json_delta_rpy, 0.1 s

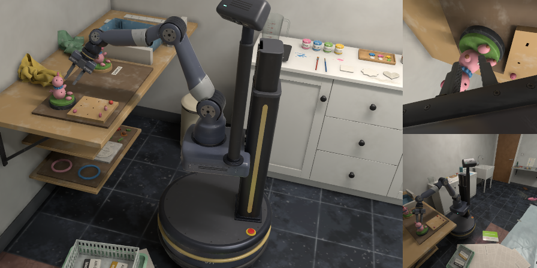R 682 5 109, 53 35 -77, -83 2 -56, 31. Base. Camera -21 1722 1095, 6 -82 -57, -99 -10 5

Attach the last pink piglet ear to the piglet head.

{"arm": {"position": {"x": -9.8, "y": 4.1, "z": 2.9}, "rotation": {"roll": -2.7, "pitch": -0.4, "yaw": 2.6}}}
